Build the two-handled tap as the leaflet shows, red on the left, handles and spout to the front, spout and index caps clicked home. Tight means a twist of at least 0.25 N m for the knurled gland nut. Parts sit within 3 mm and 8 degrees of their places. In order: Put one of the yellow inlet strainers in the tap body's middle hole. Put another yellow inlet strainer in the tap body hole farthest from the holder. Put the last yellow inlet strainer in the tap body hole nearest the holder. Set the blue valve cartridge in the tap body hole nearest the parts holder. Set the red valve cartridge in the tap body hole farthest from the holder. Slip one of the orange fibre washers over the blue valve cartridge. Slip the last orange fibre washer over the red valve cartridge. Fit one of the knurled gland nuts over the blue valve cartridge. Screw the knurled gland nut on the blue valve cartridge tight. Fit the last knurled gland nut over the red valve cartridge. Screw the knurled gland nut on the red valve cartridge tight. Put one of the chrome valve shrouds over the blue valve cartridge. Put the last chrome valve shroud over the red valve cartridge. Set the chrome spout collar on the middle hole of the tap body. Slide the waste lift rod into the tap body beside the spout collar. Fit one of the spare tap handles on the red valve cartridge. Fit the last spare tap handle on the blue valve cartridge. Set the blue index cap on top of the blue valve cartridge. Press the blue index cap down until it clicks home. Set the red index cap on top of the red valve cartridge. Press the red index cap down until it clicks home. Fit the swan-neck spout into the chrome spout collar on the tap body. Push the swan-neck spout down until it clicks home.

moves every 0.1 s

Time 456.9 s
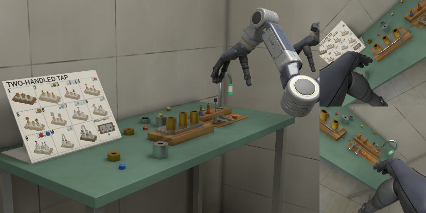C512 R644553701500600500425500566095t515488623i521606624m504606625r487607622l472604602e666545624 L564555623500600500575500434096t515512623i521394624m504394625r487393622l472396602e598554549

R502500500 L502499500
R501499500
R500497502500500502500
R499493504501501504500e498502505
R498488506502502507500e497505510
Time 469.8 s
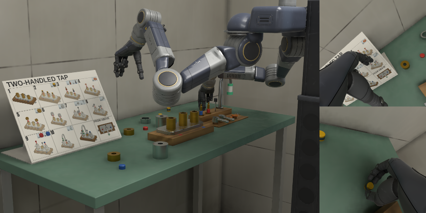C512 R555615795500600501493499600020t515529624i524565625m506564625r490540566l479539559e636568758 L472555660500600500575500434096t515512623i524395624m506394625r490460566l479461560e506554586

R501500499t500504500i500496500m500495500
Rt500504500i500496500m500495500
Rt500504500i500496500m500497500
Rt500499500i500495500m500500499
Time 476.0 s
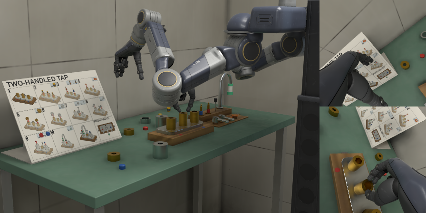C512 R525591686499600501400499492021t515529624i524565625m507565626r490540566l478539560e597558749 L473556662501600500575500433096t515511623i524397625m506395625r490460566l479461560e506555587

R514480519500507500500t500495500i500505501m500505500e509491512 L512518537500503500500t500488501i500514500m500512500
R523489535500512500500e524500516 L514521544500504501500t500488500i500511500m500512500
R528496542500515500500i500502500e534505519 L515523548500505501500t500487500i500512500m500512500
R529500544500516500500e538507517 L515523548500505500500t500487500i500513500m500512500
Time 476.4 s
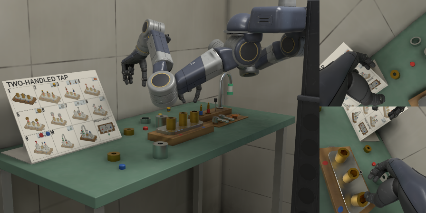C512 R533585699499600501400499508030t515524624i524569626m507570626r490540566l478539560e606557756 L478565681500600500570500429066t515495624i524415625m506412625r490460566l479461560e503557598

R529502543500516500500e540508514 L515524547500504500500t500488500i500512500m500512500
R529502543500515499500e542507512 L515524546501504501500t500489500i500510500m500512500
R529502544500515499500e543506509 L515523546501504501500t500490500i500505500m500511500
R529502543500516500500e543505506 L514523546500504500500t500493500i500504500m500505500
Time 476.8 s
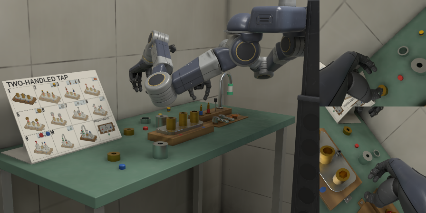C512 R545586719499600501405499532030t515524624i524570626m507570626r490540566l478539560e625560761 L484576702500600500566500425038t515481624i524428625m506426625r490460566l479461560e502560612

R529502543500516500500e543505503 L514524547500504500500t500498500m500504500
R529502544500515499500e542505500 L514524547501504500500t500501500i500501500m500501500
R528502543499515499500e541504498 L514524546501505501500t501492498i499505499m500506498r500500499l500500498
R527502541499515500500e538503495 L514523546501505501500t500498500i500501500m501501500r501500500l500500499
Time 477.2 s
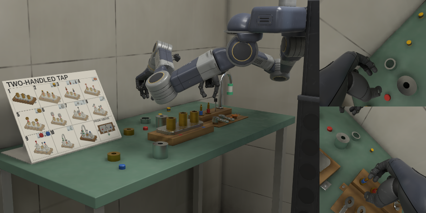C512 R558587738500600500416500554030t515524624i524570626m507570626r490540566l478539560e645562762 L489587723500600499560499420032t515477624i524431625m506430625r490460566l479461560e503561628

R522501533500512500500 L514523546501504500500t500492499i500504499m500504499r500500499
R516500524501509500500 L513523546501504500500t499502501i500498501m500498501r500500501l500500501
R508500512 L513524546501504500500i500498500
R503500503 L513523546501504501500e516494540
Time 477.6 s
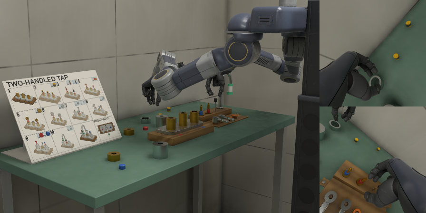C512 R565588750499600500424500565030t515524624i524570626m507570626r490540566l478539560e655564759 L495597742501600499556499417026t515473624i523432625m506432625r490460566l479461559e508561645

R500499499500500499500 L512522545501504501500t500502500e518491540
R500499498 L512521543501504500500
L510518536501503500500
L507512526501502500500
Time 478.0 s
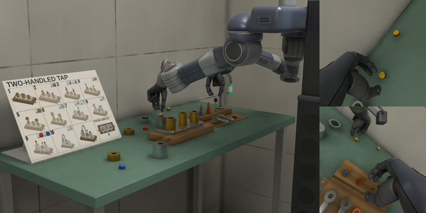C512 R565588750500600500424500565030t515524624i524570626m507570626r490540566l478539560e654563760 L501609764500600499550499413030t515476624i524431625m506431625r490460566l478461560e517557662

L504505513
hold
hold
hold
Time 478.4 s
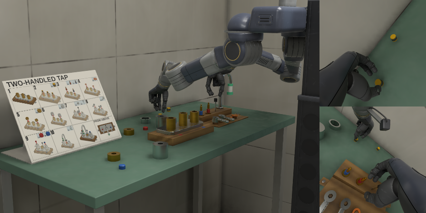C512 R565588750500600500424500565030t515524624i524570626m507570626r490540566l478539560e654563760 L502610767500600500549499413030t515476624i524430625m506431625r490460566l478461560e520556666

hold
hold
hold
R499499498
hold
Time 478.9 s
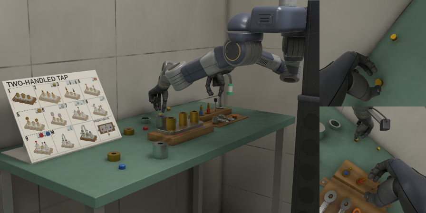C512 R565588750500600500424500565030t515524624i524570626m507570626r490540566l478539560e654563760 L502610767500600500549500413030t515476624i524430625m506431625r490460566l478461560e520556666

L500499498
hold
hold
L500504496
L499509494501501501500t500496500i500503500m500504500
